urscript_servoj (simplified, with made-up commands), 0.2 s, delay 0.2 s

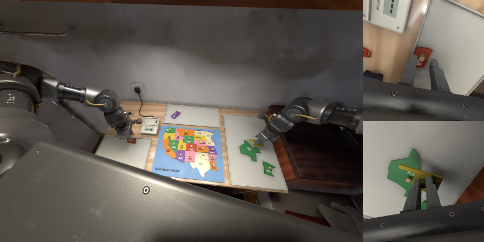R joints 87 38 -121 91 -57 -3 -83, 519 -330 84, 0 0 -100, 71 -70 1, 10. L joints 83 61 -123 119 -56 -21 -111, 352 398 74, 0 0 -100, -96 -29 0, 24. Torso joints 806. Base. Camera 118 19 730, 53 15 -83, 27 -96 0
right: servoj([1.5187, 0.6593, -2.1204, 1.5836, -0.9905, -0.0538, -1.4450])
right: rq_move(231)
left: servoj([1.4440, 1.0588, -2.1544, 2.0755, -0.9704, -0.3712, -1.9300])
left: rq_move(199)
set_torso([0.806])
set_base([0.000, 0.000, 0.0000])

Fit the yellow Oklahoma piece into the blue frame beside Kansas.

right: servoj([1.4928, 0.4856, -2.0857, 1.8131, -1.0479, -0.1890, -1.0457])
right: rq_move(255)
left: servoj([1.4020, 1.0827, -2.1646, 2.0326, -0.9144, -0.3801, -1.9985])
set_base([0.000, 0.000, -0.0002])
